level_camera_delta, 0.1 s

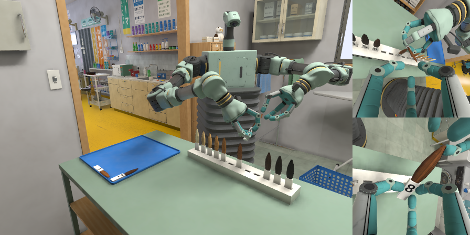R 272 303 753, 62 78 -11, 33 -38 -86, 22, tips 0 -24 132, 13 10 131, -13 10 131. L 351 248 811, -78 61 -14, -62 -78 11, 34, tips 0 25 147, 22 -12 146, -21 -12 146. Base. Camera 487, -1 29 96, 100 3 0

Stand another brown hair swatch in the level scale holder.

R496498504500500499485t500507497i498494497m499496499 L496498504499500499501t500500499i500500500m500500500 B499499500
